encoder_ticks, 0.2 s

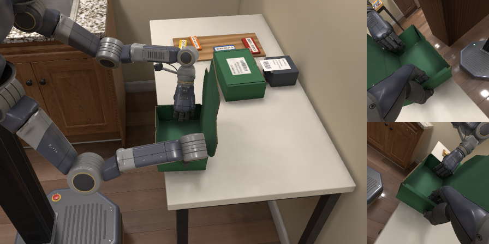R joints 25 48 -28 57 58 -96 -82, 553 -198 45, 0 0 -100, 7 100 0, 11, tips 15 42 122, 21 67 124, 4 68 124, -13 68 121, -27 70 109. L joints -1 56 -29 42 48 -94 -74, 553 45 31, -7 25 -97, 14 96 24, 4, tips 16 -37 123, 21 -56 124, 5 -56 124, -12 -55 121, -27 -57 109. Torso joints 656. Base. Camera 456 -930 973, 9 70 -71, 99 -12 0
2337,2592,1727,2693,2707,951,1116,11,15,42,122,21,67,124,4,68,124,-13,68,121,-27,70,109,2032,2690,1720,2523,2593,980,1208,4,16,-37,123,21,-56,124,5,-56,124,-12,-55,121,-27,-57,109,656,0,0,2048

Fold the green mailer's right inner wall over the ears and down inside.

2331,2592,1726,2689,2709,954,1117,0,19,68,109,21,53,120,4,64,123,-13,66,120,-27,69,109,2030,2687,1718,2512,2591,989,1200,0,19,-68,108,20,-43,119,5,-50,121,-12,-51,119,-27,-57,109,655,0,0,2048
